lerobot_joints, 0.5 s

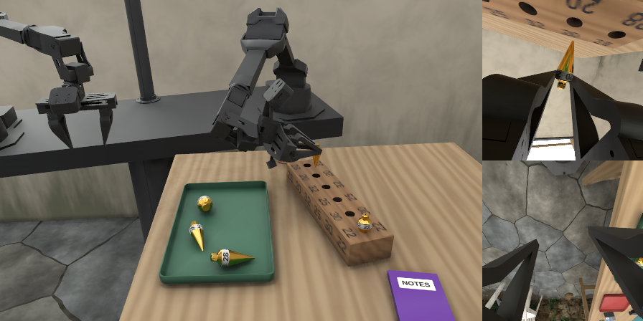R joints 48 32 66 -2 82 49, 403 -96 136, 3 -2 -100, 1 100 -2, 66. L joints 31 50 63 -56 109 124, 522 378 117, -2 93 -36, -100 -1 1, 19. Camera 1200 107 458, -88 14 -45, 19 98 -5
{"right_j1.pos": 48.2, "right_j2.pos": 32.3, "right_j3.pos": 65.8, "right_j4.pos": -2.1, "right_j5.pos": 82.0, "right_j6.pos": 48.8, "right_grip.pos": 100, "left_j1.pos": 31.3, "left_j2.pos": 50.0, "left_j3.pos": 63.0, "left_j4.pos": -56.5, "left_j5.pos": 108.7, "left_j6.pos": 124.2, "left_grip.pos": 29}

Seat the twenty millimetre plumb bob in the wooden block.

{"right_j1.pos": 48.2, "right_j2.pos": 32.3, "right_j3.pos": 65.8, "right_j4.pos": -2.1, "right_j5.pos": 82.0, "right_j6.pos": 48.8, "right_grip.pos": 100, "left_j1.pos": 31.3, "left_j2.pos": 50.7, "left_j3.pos": 63.1, "left_j4.pos": -56.6, "left_j5.pos": 108.4, "left_j6.pos": 125.0, "left_grip.pos": 13}
